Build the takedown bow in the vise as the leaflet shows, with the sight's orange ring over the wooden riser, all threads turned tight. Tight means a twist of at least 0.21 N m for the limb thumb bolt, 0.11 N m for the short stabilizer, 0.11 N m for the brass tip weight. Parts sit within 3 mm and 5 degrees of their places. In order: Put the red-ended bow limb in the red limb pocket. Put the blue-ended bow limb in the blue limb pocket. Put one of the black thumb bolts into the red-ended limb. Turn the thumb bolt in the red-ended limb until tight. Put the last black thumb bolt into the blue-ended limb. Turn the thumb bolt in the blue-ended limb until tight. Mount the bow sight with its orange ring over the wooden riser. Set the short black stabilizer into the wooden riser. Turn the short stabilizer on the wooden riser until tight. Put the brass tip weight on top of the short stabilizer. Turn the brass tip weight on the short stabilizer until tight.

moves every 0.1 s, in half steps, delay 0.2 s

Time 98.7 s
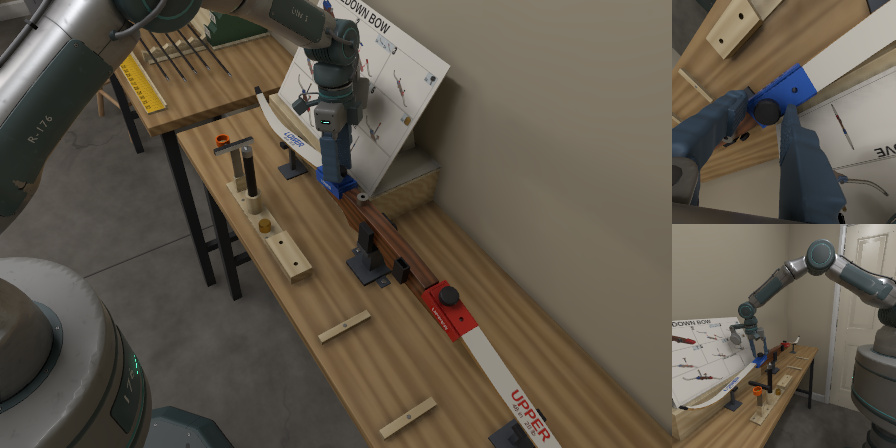C549 R509669436511598483525514596045e450552386

R480496488487380522500
R483496484486382520500
R486496482486382522500
R490494479487380522500
R495494478486380521500
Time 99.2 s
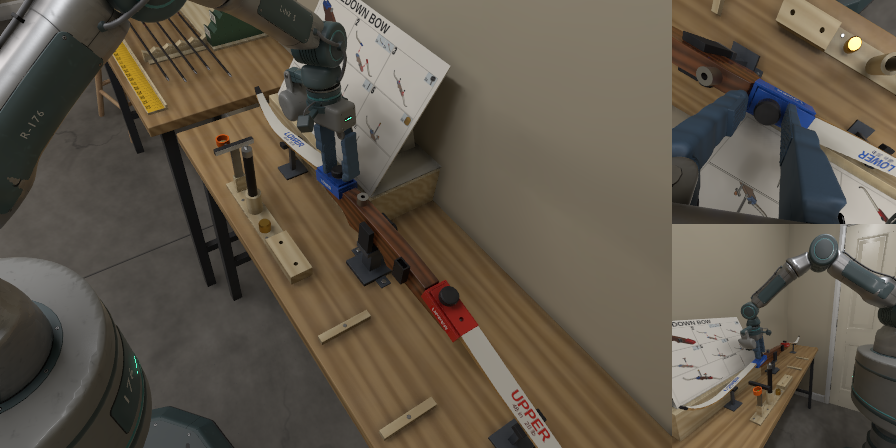C549 R504669434511598483425519563045e447549386

R498494476485380521500
R503492478485380523500
R508492479486380522500
R512492481487380520500
R514494485487380520500
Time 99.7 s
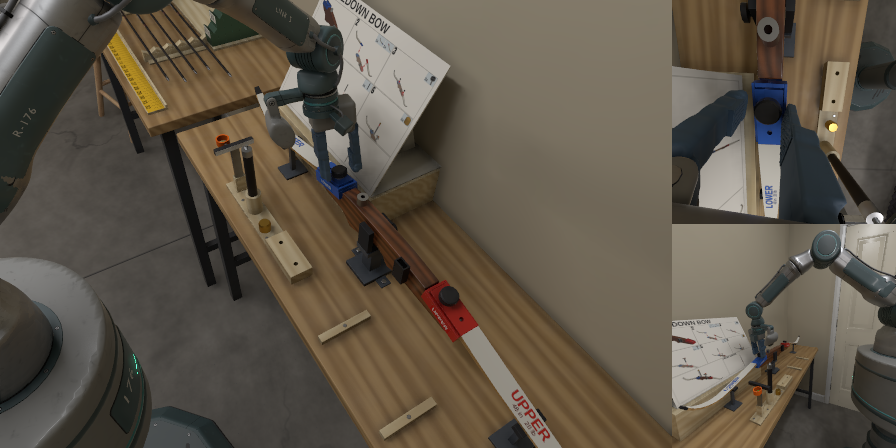C549 R503669430511598483405506470045e447546383

R517494489487380522500
R519494493486380521500
R520494497485380520500
R518496503487380520500
R517496507488388520500
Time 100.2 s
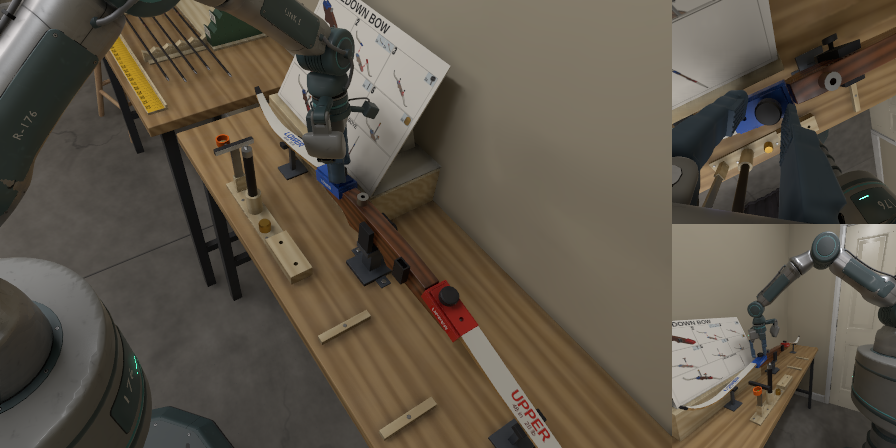C549 R508667426511598484495484401045e449546381

R507498505493430512500
R497498505498474503460
R493498502500496500460
R497496500500500500460
R499498499500500500469
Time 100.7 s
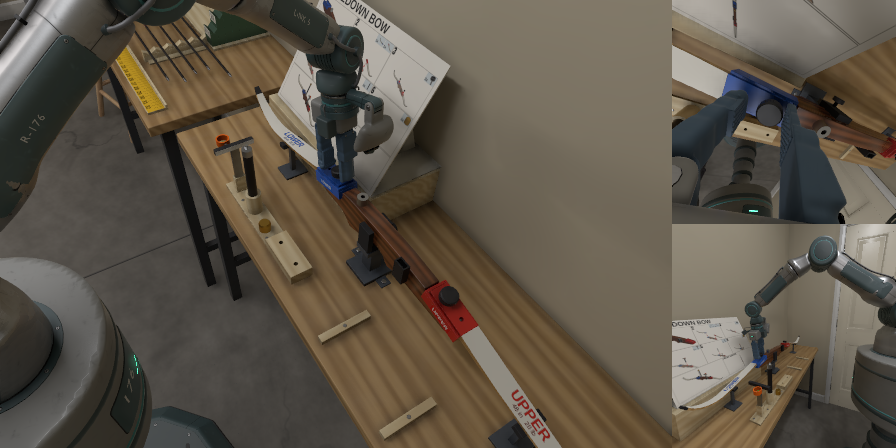C549 R511668428510598483565480427045e450548382

R497498497501508499500
R491498495508548491500
R488498492512594484500
R483498493513616480500
R482498497515620480500
